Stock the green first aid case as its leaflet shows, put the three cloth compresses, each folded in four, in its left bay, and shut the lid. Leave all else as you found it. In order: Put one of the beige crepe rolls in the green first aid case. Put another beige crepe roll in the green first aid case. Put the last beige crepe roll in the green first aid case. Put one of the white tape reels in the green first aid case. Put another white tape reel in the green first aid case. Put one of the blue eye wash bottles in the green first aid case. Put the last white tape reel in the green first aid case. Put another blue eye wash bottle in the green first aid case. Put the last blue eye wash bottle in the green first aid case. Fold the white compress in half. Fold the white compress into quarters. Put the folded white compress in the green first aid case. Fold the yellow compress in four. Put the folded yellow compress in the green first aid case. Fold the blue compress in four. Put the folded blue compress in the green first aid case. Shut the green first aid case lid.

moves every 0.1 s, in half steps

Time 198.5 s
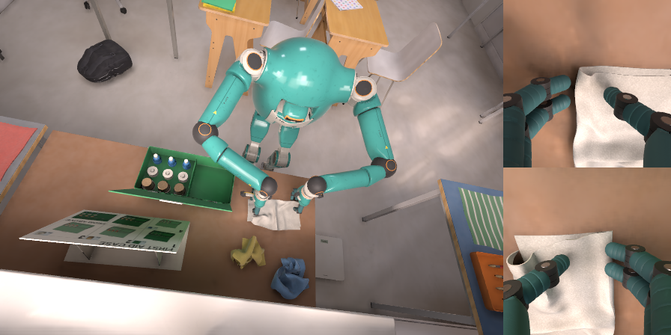C563 R551751328500600500501500600036t500473645i512526646m488526646e490683371 L598752332500600500499500400034t500526646i512475646m488475647e669684354

R500506500 L500506500
R500506500 L500506500
R500506500 L500506502
R500506500 L500506502
R500508502t500504500i500496500m500496500 L500506500t500495500i500504501m500506500
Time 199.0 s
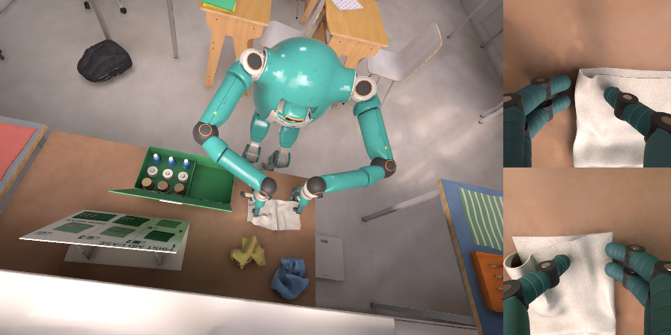C563 R551753327500600500501500600035t500474645i512526646m488526646e490683371 L598753332500600499499499400034t500526646i512475646m488475647e669685354

hold
Ri500496500 Lt500494500i500505501
Rt500499500i500496500m500495500 Lt500494500i500506500m500507500
R498506502502498500500i500496500 Lt500494499i500506499m500507499
Ri500496500m500495500 Lt500494499i500507499m500507499
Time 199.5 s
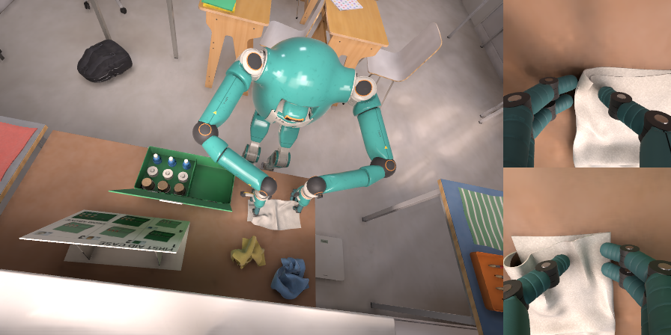C563 R551752328500600499500501600031t500473645i512521646m488522647e490683371 L598753332500600500499500400022t500519646i512483647m488478648e669685354

Ri500496500m500495500 L500504500t500494500i500506500m500508499
Ri500496500m500495500 L500504500t500495500i500505500m500506499
Ri500496500m500494500 Lt500499500i500505500m500506500
R500506498i500495500m500499499 L500506502i500505500m500505500
R500504498i500495500 Li500505500m500505500
